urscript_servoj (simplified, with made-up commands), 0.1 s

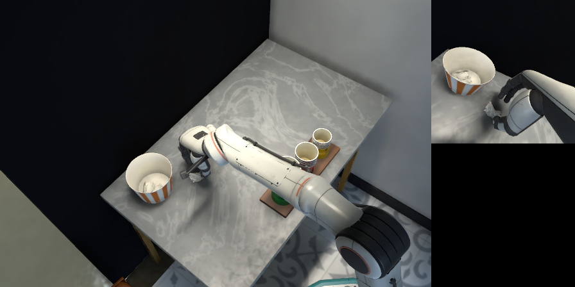R joints 6 15 96 -19 38 6, 721 -68 67, 1 1 -100, 96 -27 1, 49, tips 21 31 177, 34 101 178, 9 102 178, -14 57 94, -30 55 85. Torso joints 179. Base. Camera 179 341 1152, 42 -38 -82, -74 -66 -7
servoj([0.1057, 0.2547, 1.6738, -0.3380, 0.6601, 0.1097])
rq_move(163)
set_thumb([0.021, 0.031, 0.177])
set_index([0.034, 0.101, 0.178])
set_middle([0.009, 0.102, 0.178])
set_ring([-0.014, 0.057, 0.094])
set_little([-0.030, 0.055, 0.085])
set_torso([0.179])
set_base([0.000, 0.000, 0.0000])

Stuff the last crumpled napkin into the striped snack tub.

servoj([0.1014, 0.2656, 1.6972, -0.3567, 0.6222, 0.1530])
set_middle([0.009, 0.101, 0.178])
set_base([0.000, 0.000, -0.0002])
